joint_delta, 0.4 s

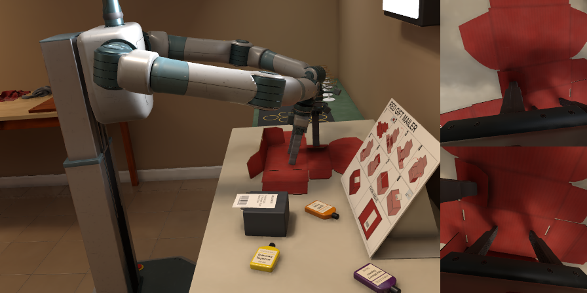R joints 77 12 -96 72 94 -82 69, 609 -13 17, -25 5 -97, -18 -98 0, 88. L joints 78 16 -96 62 93 -71 31, 723 70 24, -4 -17 -98, -22 -96 17, 0. Torso joints 734. Base. Camera 321 -1438 632, 2 93 -36, 99 -6 -11

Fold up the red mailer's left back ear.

R492500498495500504493501 L526533508519503469488500 B500500500
